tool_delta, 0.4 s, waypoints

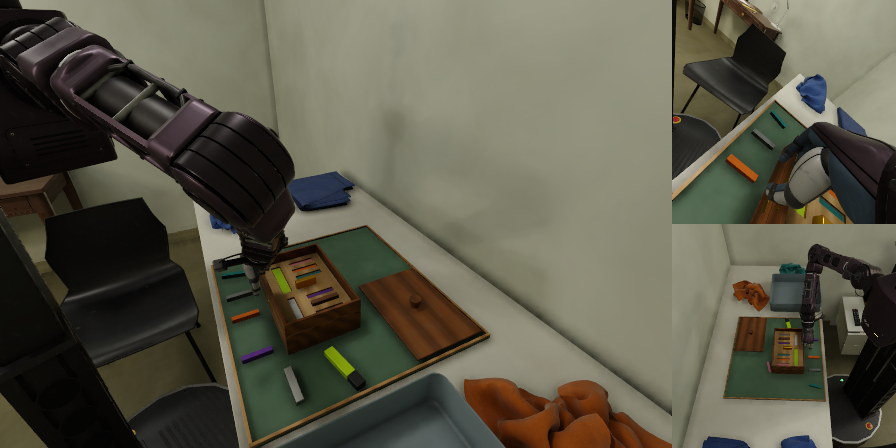R -194 465 558, -4 100 -2, -42 0 91, 17, tips 12 19 104, 13 61 106, 6 36 62, -8 34 55, -18 33 50. Base. Camera 573, -1 49 87, 100 3 0

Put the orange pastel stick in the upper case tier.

R528516565500495500501t500500500i500499500m500500500r500500499l500500500 B500500500
